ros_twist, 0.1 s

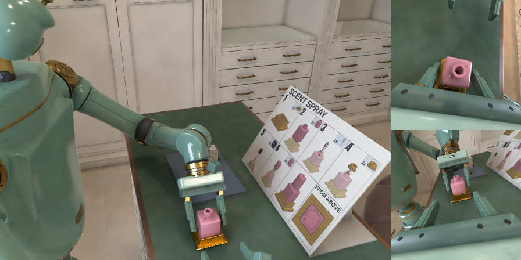R 518 -189 89, -25 95 -21, 97 25 0, 76. L 491 -62 48, 15 -62 -77, -97 -26 1, 68. Base. Camera 448 -647 639, 2 87 -49, 100 -2 -1

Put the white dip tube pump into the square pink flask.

right_twist: {linear: {x: 0.000, y: 0.000, z: 0.000}, angular: {x: 0.00, y: 0.00, z: 0.00}}
right_gripper: {position: 0.076}
left_twist: {linear: {x: -0.022, y: 0.089, z: 0.124}, angular: {x: 0.00, y: 0.00, z: 0.00}}
left_gripper: {position: 0.068}
cmd_vel: {linear: {x: 0.000, y: 0.000}, angular: {z: 0.00}}
